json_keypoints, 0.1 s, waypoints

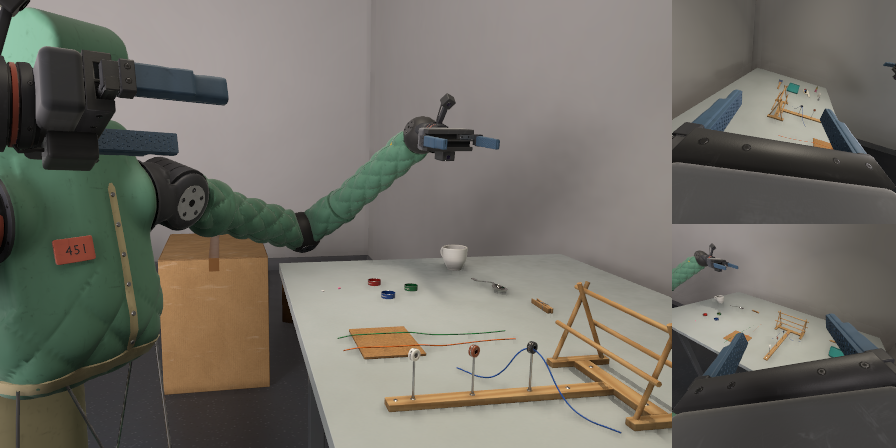R 628 -261 1160, 43 90 -7, 85 -37 37, 110. L 620 535 1121, 76 -65 -7, -65 -76 1, 110. Camera 1006 -643 1155, -50 85 -16, 86 51 0
{"right": {"points": [577.1, -369.3, 1168.6, 572.8, -236.8, 1136.1, 683.5, -285.2, 1184.2]}, "left": {"points": [529.7, 612.8, 1129.2, 578.1, 485.4, 1121.2, 662.8, 584.1, 1120.4]}}

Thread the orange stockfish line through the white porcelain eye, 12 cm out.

{"left": {"points": [529.7, 612.8, 1129.2, 580.1, 487.7, 1121.2, 660.9, 581.8, 1120.4]}}
